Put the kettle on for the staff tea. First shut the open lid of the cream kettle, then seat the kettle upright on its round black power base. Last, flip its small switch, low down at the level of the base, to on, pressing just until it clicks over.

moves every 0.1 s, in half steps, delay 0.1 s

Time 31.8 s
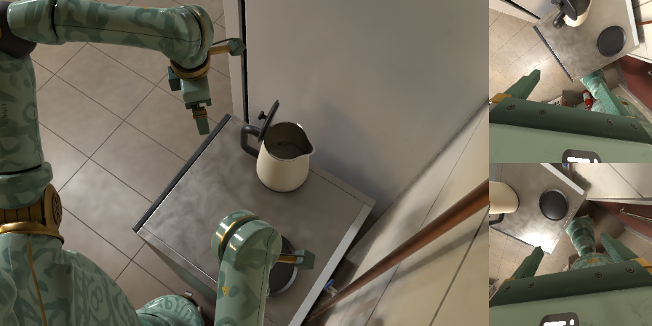C566 R501700285500600500517500401110e487654214 L478693366500600499516499401110e406640372

hold
L503508502501502496500
L510520510500508490500
L517536520502512484500
L522550527501516478460
R498498499 L525556529502520474460
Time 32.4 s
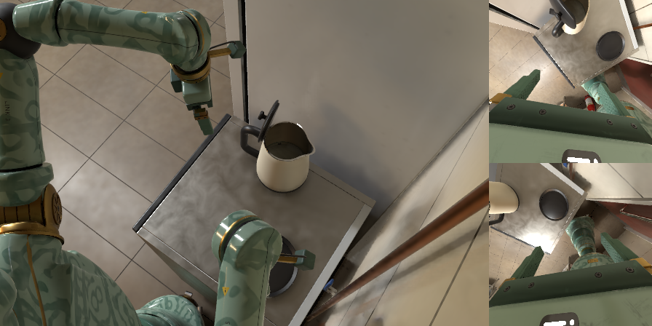C566 R501700285500600500517500401110e487654214 L481699369508600500509499400096e405645376

R498498499 L529558532503520472475
L530558530503520472500
L528560529502522471500
L528560529502522471500
L529560532503520472500
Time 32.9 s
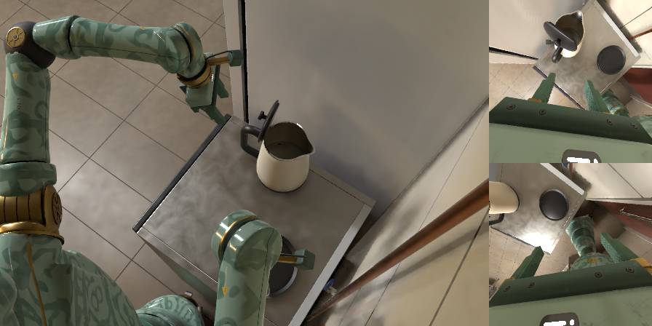C566 R501700285500600500517500401110e487654214 L489715377533594497489501401056e400668387

L529558532503520472500
L528558529503520472500
L528558529502520471500e484602498
L527558528502522471500
L525556529503520472500
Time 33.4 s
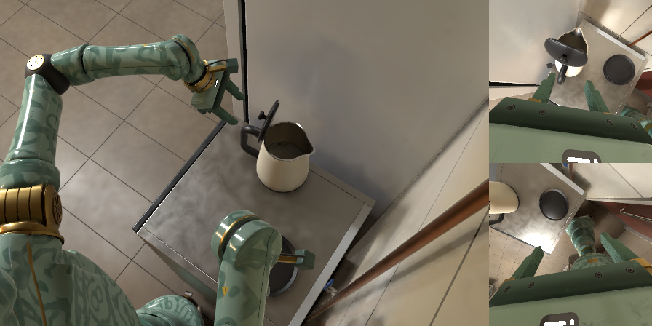C566 R501700285500600500517500401110e487654214 L497731386556582489471508405056e396696390

L525552526505518474500
L522546521504516478500
L516534515500512483500
L508520509500506490500
L502508504501502496500
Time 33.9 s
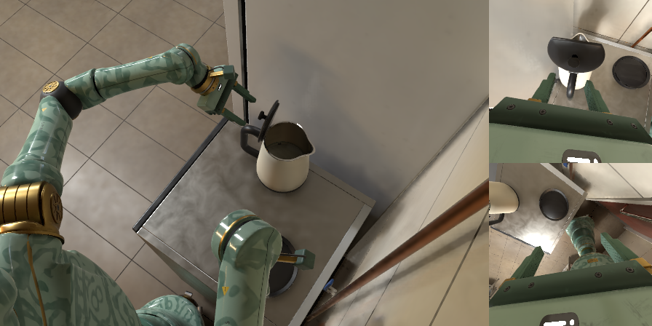C566 R501700285500600500517500401110e487654214 L503743392569570482459517410056e395715386

hold
hold
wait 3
L498496499
hold
hold
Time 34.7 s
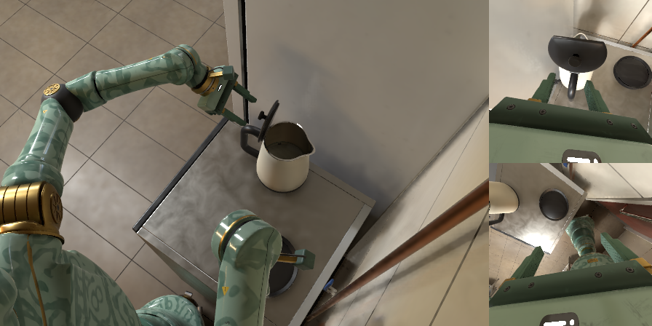C566 R501700285500600500517500401110e487654214 L503743392570569482459517410056e395717385

L501500498
L517500490
L536500479
L546500475500502500500
L550500473
